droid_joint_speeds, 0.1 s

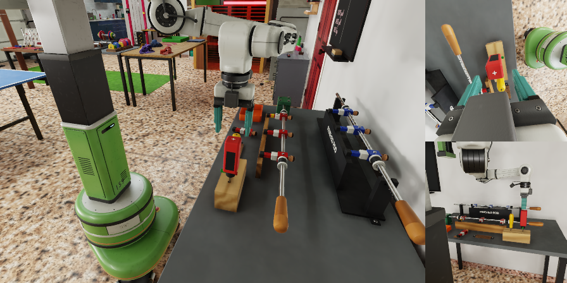R joints -22 80 90 122 -81 -95 -9, 598 -220 1077, 0 -1 -100, -100 2 0, 70. Torso joints 543. Base. Camera 693 -782 1366, -23 83 -50, 96 26 0

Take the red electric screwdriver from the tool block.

[0.00, 0.00, 0.00, 0.00, 0.00, 0.00, 0.00, 0.26, 0.000, 0.000, 0.000, 0.00]
